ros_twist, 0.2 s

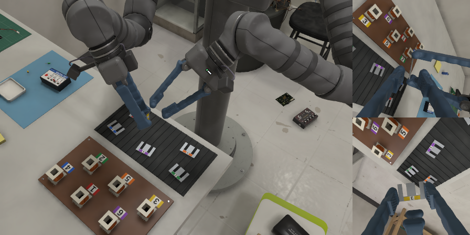R 568 43 180, 6 48 -87, -74 -57 -36, 47. L 535 75 201, 62 -48 -62, 19 -68 71, 25. Camera 911 340 748, -53 -31 -79, -52 86 0

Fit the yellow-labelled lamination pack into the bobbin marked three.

right_twist: {linear: {x: 0.000, y: 0.000, z: 0.000}, angular: {x: 0.00, y: 0.00, z: 0.00}}
right_gripper: {position: 0.045}
left_twist: {linear: {x: 0.048, y: -0.033, z: -0.045}, angular: {x: 0.00, y: 0.00, z: 0.00}}
left_gripper: {position: 0.017}
